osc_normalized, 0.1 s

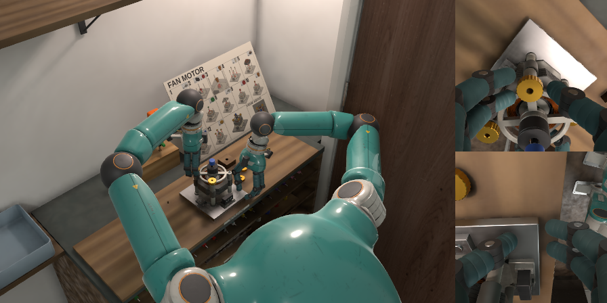R 448 -163 42, -3 27 -96, -98 -20 -2, 26, tips 0 -21 145, 12 21 146, -12 22 147. L 536 -42 133, -1 0 -100, 74 -67 -1, 28, tips 0 23 146, 12 -22 147, -12 -22 147. Base. Camera -371 440 1046, 64 -42 -64, -56 -83 -1

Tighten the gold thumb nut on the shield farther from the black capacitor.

[0.000, 0.000, 0.000, 0.000, 0.000, 0.000, 0.44, 0.000, 0.000, 0.000, 0.000, 0.000, 0.000, 0.000, 0.000, 0.000, 0.004, 0.052, 0.005, 0.006, -0.005, -0.007, 0.56, 0.000, 0.000, 0.000, 0.000, 0.000, 0.000, 0.000, 0.000, 0.000, 0.000, 0.000, 0.000]
